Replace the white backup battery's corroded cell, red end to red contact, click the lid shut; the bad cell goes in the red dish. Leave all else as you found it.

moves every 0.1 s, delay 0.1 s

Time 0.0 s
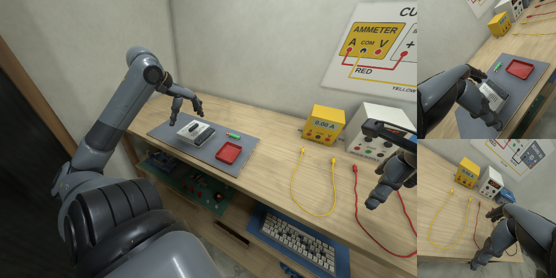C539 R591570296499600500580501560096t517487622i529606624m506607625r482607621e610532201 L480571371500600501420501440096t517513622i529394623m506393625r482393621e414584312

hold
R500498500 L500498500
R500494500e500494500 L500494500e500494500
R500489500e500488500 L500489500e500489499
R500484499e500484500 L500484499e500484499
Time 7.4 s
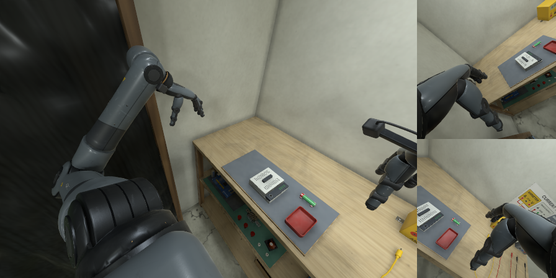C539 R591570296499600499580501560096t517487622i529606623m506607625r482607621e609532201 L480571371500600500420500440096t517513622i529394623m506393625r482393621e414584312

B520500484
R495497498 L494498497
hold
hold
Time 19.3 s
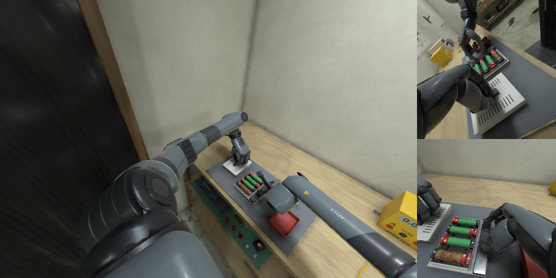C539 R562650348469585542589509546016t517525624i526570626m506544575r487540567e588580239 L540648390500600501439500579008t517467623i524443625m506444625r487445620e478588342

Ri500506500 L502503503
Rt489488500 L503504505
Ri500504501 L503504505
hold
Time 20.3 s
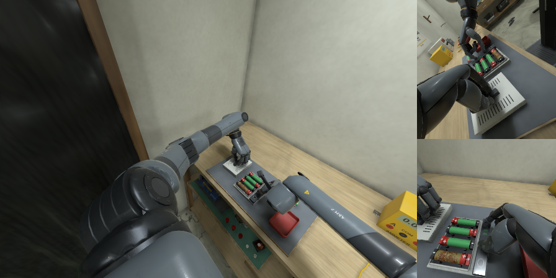C539 R562650348469585542589510545017t517524624i526570625m506544575r487540567e588580239 L540649391500600501439500579008t517468624i524443625m506444625r487444620e479588342

Rt490490500i500502501 Lt500501500i500498500m500498500r500498500
Lt500501500i500498500m500498500r500497500
Ri500502500 Lt500502500i500497500m500496500r500496500
Rt490491500i500501500 L502497503t500507500i501491500m500490500r499490500
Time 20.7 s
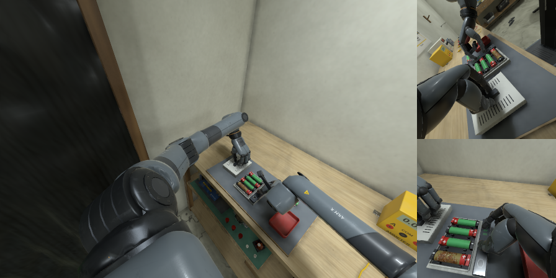C539 R562650348470585542589509545017t517523624i526569625m506544575r487540567e588580239 L540649391500600501439500579014t517471624i525440625m506441625r486442620e479588342

L502489502t500512500i501486500m500486500r499490500
L501485493499499500500t500515500i502483500m500485500r499486501
L499485480499497500500i501486500m500486500r499488501
Rt490492500 L498488467499495500500r499488500
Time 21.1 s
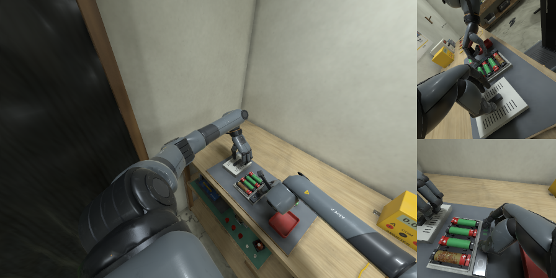C539 R562650348469585542589510545017t517523624i526569625m506544575r487540567e588580239 L540643388500600500438500579041t517483624i526425625m506426625r485429621e475588342

L497493457499494499500r499492500
Ri500500501 L498496454498493499500e456509486
Rt490493500 L498497455498493499500
Ri500499500 L499498464498495500500
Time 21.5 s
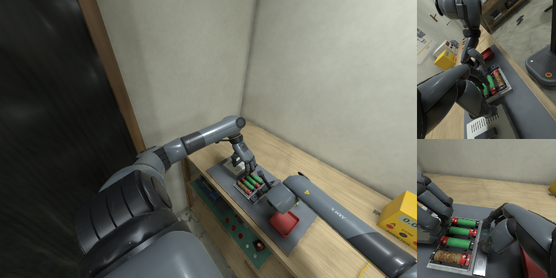C539 R562650348469585542589510545017t517523624i526569625m506544575r487540567e588580239 L538639368501600500431500572052t517487624i527419625m506419625r484419621e456592337

Rt490494500 L500499476498497500500
L501500488498498500500
hold
Rt491494500i500498500
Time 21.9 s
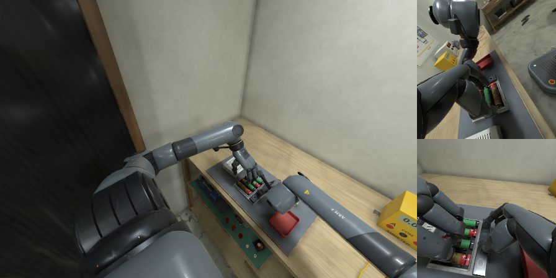C539 R562650348469585542589510545017t517523624i526570625m506544575r487540567e588580239 L538637358501600499428501569052t517488624i527419625m506419625r484419621e447594333

hold
Rt491495500
Lt500501500i500498500m500501499
Rt491496500i500497500 Lt500507500i501492501m500513493r501507498
Lt500516500i502483501m500529478r502527486
Lt500522499i502479499m500534461r503537467
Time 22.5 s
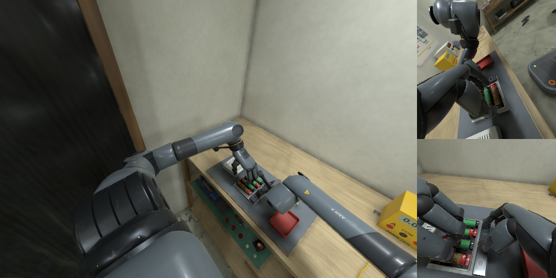C539 R562650348469585542589510545017t517523624i526569625m506544575r487540567e588580239 L538637358501600499428502569053t517489624i527417625m506422623r484420621e447594333

Rt491497500 Lt500519498i502484498m500523459r502532454
Ri500497499 Li501492498r501516463
Rt491498500i500496499
Lm500500496r500501493
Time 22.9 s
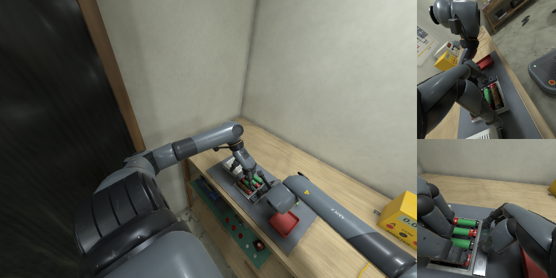C539 R562650348469585542589509545017t517523624i526569625m506544575r487540567e588580239 L538637358501600499428502569069t517511622i529396624m506456579r487459577e447594333

Li500501500r500500495
L502503502499500501500t500495501i499506501
L504505501497500504500t500489502i499511501
Ri500498500 L505507501496500505500i499514500
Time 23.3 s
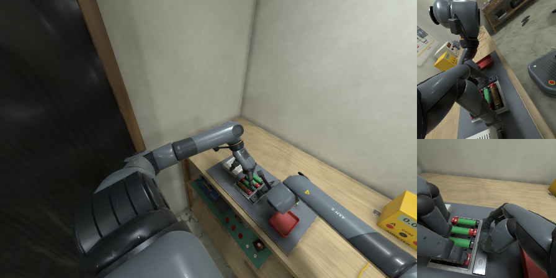C539 R562650348469585542589510545015t517524624i525567625m506544575r487540567e588580239 L538638358500600498428502569069t517512622i529397624m506456575r487460568e448594334

L506507501496500505500t500488500i499512500
L505507500496500506500t500489500i499512500
Rt490498499i500499500 L505506500496500506500t500490499i500506500
L506507500496500505500t500495500i500505500
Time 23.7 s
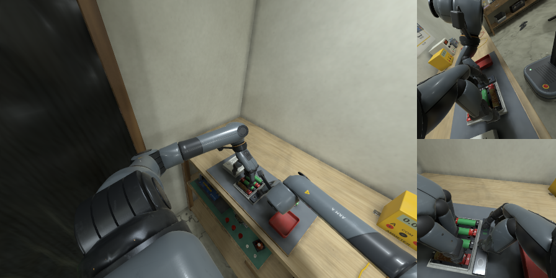C539 R562650348469585542589510545015t517524624i525567625m506544575r487540567e588580239 L539640357492599492428500569046t517497624i527413625m506456575r487460567e453594335

L505508500497500504500t500495500i500504500
L504507500498499503500t500499500i500501500
Ri500500501 L504507500498499502500t500491500i499509500m500501498r500500498
L504507500499500501500t500499500i500501500m500501500r500499500
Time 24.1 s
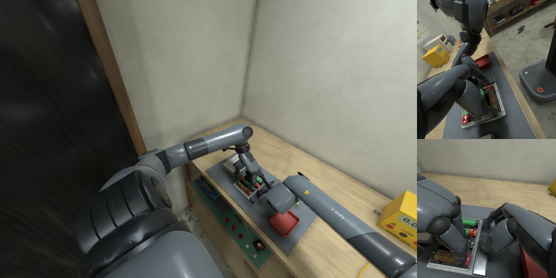C539 R562650348469585542589510545015t517524623i525567625m506544575r487540567e588580239 L541642355486598488427498569037t517491624i527419625m506456575r487460567e457595336

Rt489499500i500501500 L504508500t500497500i500504500
L503508501t499501500i500497500m500500501r500500501
L502508501
L502508502
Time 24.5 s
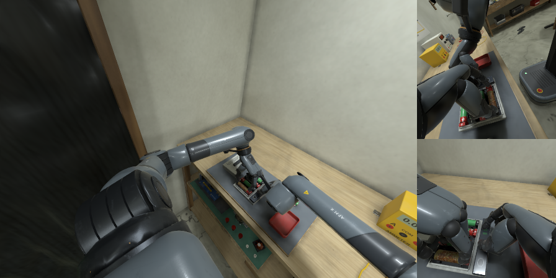C539 R562650348469585542589510545015t517525623i525568625m506544575r487540567e588580239 L542644354485598487428498569031t517487624i526422625m506457575r487459567e458596336

L501507503
L501507503
Ri500500501 L501507502
L502506502
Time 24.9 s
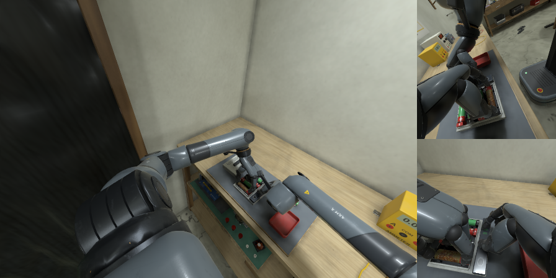C539 R562650348469585542589510545015t517525624i525568625m506544575r487540567e588580239 L542647354485598487428498569033t516488624i527420625m506457575r487460567e458596335

hold
hold
Lt501499500i500501500
Lt501494500i500505500
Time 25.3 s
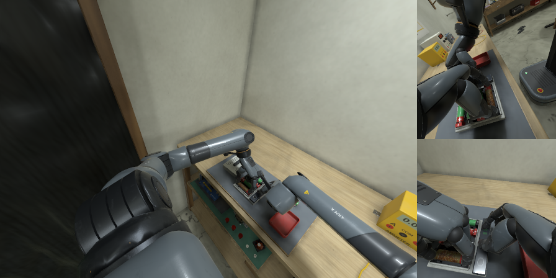C539 R562650348469585542589510545014t517525624i525568625m506544575r487540567e588580239 L542647354486598487428498569033t516488624i526421625m506457575r487460567e459597335

Rt488497499i500501500
L501505503t500495500
Lt500496500i500505500
Lt500501500
Lt500499500i500501500
Lt501486498i499514497m500500498r500500498
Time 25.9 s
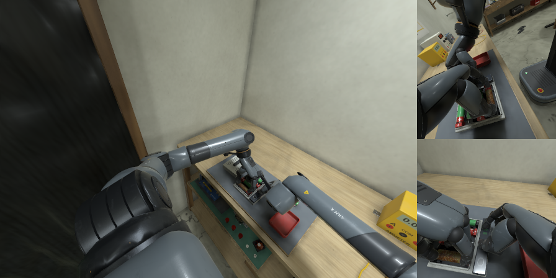C539 R562650348469585542589510545015t517525623i525568625m506544575r487540567e588580239 L542647354486598487427498569028t517484624i526425625m506457575r487460567e459597335

Lt502473494i498525493m500500497r500500497
Lt502465490i497533488
Ri500501501 Lt503465490m500500497r500500497
Rt487497500 L501506504m500500497r500500497
Lm500500497
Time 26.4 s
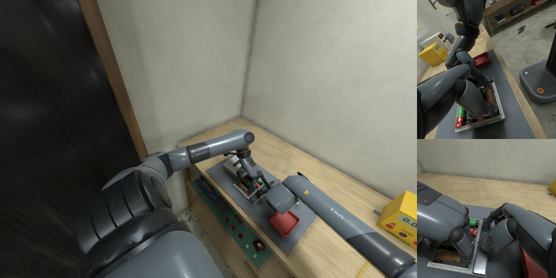C539 R562650348469585542589510545015t517525623i525568625m506544575r487540567e588580239 L542647354486598487427498569027t517484624i526425625m506456572r487460563e458597335

Rt487497499 Lm500500497r500500497
hold
Ri500501500 Lm500500497r500500497
L501503503
Ri500502500 L501500503m500500497r500499498
L501497504
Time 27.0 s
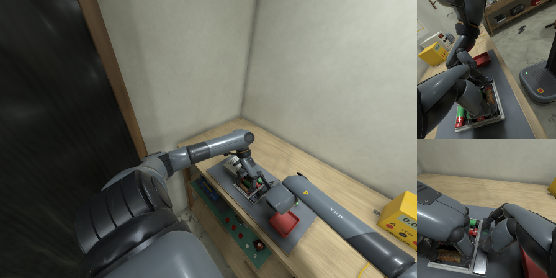C539 R562650348469585542589510545015t517525623i525568625m506544575r487540567e588580239 L542647354486598487427498568027t517484624i526425625m506456567r487460559e458597335

L501493503
L501492503m500499498r500499499
L501494503t505470492i498529491
R503514496t487497500i500502501 L502493503t505478495i498522494m500499498r500499498
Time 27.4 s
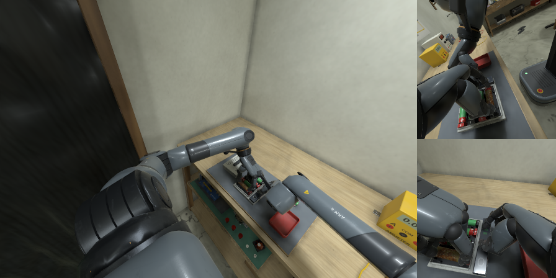C539 R562650348469585542589510545015t517525623i525568625m506544575r487540567e588580239 L542644354486598487427498569026t513483624i526425625m506456565r487459558e458596336

R505505493 L502492502t505485498i499515497
R509492485 L506492497500493500500r500499499
R511480475i500499500 L512492488501484499500
R510471465t501500500 L517494480503478498500
